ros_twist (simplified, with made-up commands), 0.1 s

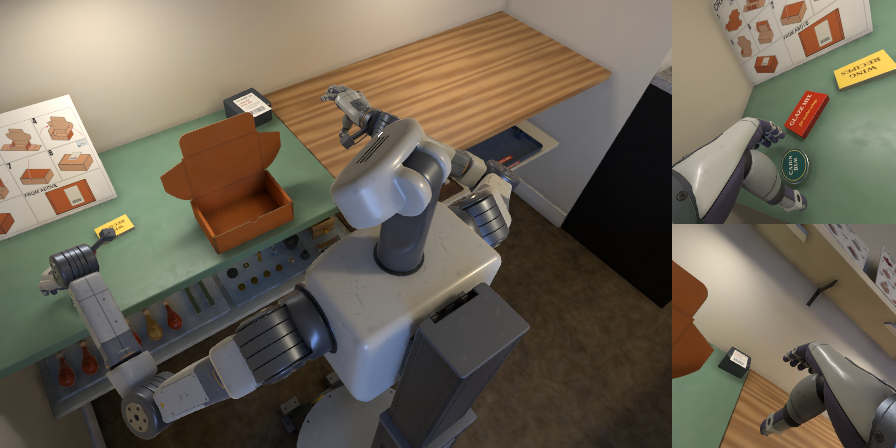R 591 -253 1091, 64 0 -77, 77 0 64, 92, tips 15 -7 124, 21 100 125, 4 101 125, -13 101 122, -27 97 106. L 578 491 891, 0 0 -100, -87 -50 0, 90, tips 15 6 124, 21 -99 125, 4 -100 125, -12 -99 122, -27 -99 105. Base. Camera -243 343 1873, 51 -38 -77, -57 -82 3

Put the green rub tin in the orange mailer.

right_twist: {linear: {x: 0.000, y: 0.000, z: 0.000}, angular: {x: 0.00, y: 0.00, z: 0.00}}
right_gripper: {position: 0.092}
right_thumb: {thumb_x: 0.000, thumb_y: 0.000, thumb_z: 0.000}
right_index: {index_x: 0.000, index_y: 0.000, index_z: 0.000}
right_middle: {middle_x: 0.000, middle_y: 0.000, middle_z: 0.000}
right_ring: {ring_x: 0.000, ring_y: 0.000, ring_z: 0.000}
right_little: {little_x: 0.000, little_y: 0.000, little_z: 0.000}
left_twist: {linear: {x: 0.001, y: 0.000, z: -0.081}, angular: {x: 0.00, y: 0.00, z: 0.00}}
left_gripper: {position: 0.090}
left_thumb: {thumb_x: 0.000, thumb_y: 0.000, thumb_z: 0.000}
left_index: {index_x: 0.000, index_y: 0.000, index_z: 0.000}
left_middle: {middle_x: 0.000, middle_y: 0.000, middle_z: 0.000}
left_ring: {ring_x: 0.000, ring_y: 0.000, ring_z: 0.000}
left_little: {little_x: 0.000, little_y: 0.000, little_z: 0.000}
cmd_vel: {linear: {x: 0.000, y: 0.000}, angular: {z: 0.00}}
